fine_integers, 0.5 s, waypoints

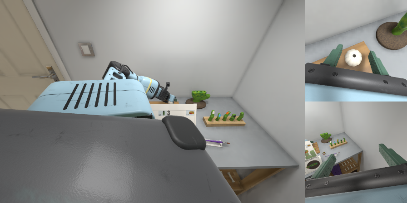R 435 -141 506, 70 64 -31, 71 -66 23, 110. L 437 742 72, 61 48 -63, 61 -79 -1, 66. Head 75 38. Camera 105 83 606, 20 76 -62, 97 -26 0
43462,-14054,50636,-20547,-11107,-16367,11000,43687,74213,7197,-24660,-8397,-11636,6625,13104,6631

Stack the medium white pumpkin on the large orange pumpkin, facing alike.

43457,-14040,50643,-20667,-10991,-16434,11000,43659,74252,3313,-24566,-8491,-11627,6625,13094,6629
